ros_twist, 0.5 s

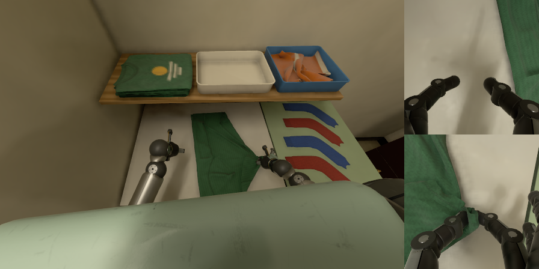R 392 -402 797, 52 -10 -85, 25 -93 27, 0, tips 0 -11 146, 23 78 145, 0 7 148, -23 77 145. L 463 105 890, 41 -10 -91, -24 -97 0, 30, tips 0 25 145, 23 -103 129, 0 -23 146, -23 -102 129. Base. Head -6 59. Camera 119 -9 1596, 51 -6 -86, -11 -99 0

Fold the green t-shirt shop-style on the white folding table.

right_twist: {linear: {x: 0.000, y: -0.001, z: -0.010}, angular: {x: -0.05, y: 0.01, z: -0.04}}
right_gripper: {position: 0.000}
right_thumb: {thumb_x: 0.000, thumb_y: 0.000, thumb_z: 0.000}
right_index: {index_x: 0.000, index_y: 0.000, index_z: 0.000}
right_middle: {middle_x: 0.000, middle_y: 0.000, middle_z: 0.000}
right_ring: {ring_x: 0.000, ring_y: 0.000, ring_z: 0.000}
left_twist: {linear: {x: 0.017, y: 0.025, z: 0.002}, angular: {x: 0.01, y: 0.00, z: 0.10}}
left_gripper: {position: 0.030}
left_thumb: {thumb_x: 0.000, thumb_y: 0.000, thumb_z: 0.000}
left_index: {index_x: 0.000, index_y: 0.000, index_z: 0.000}
left_middle: {middle_x: 0.000, middle_y: 0.000, middle_z: 0.000}
left_ring: {ring_x: 0.000, ring_y: 0.000, ring_z: 0.000}
cmd_vel: {linear: {x: 0.000, y: 0.000}, angular: {z: 0.000}}
head: {pan: 0.00, tilt: 0.00}
